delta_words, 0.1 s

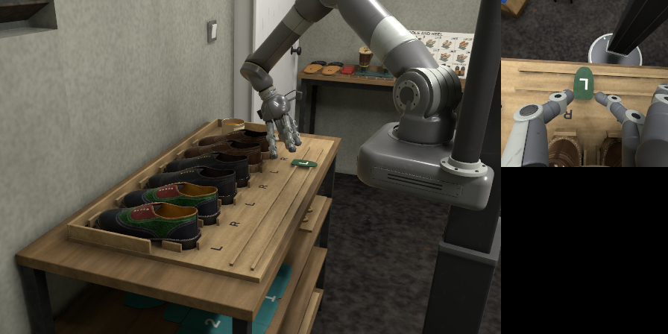R 156 547 1526, 48 86 -17, -32 0 -95, 38, tips 0 -31 176, 30 123 158, 0 29 178, -30 124 157. Base. Camera 641, 1 39 92, 100 -2 0

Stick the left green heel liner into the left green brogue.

R right 6 down 5 near 4 tipright 2 open 1t500499500i500502498m500501500r500500500 B500500500
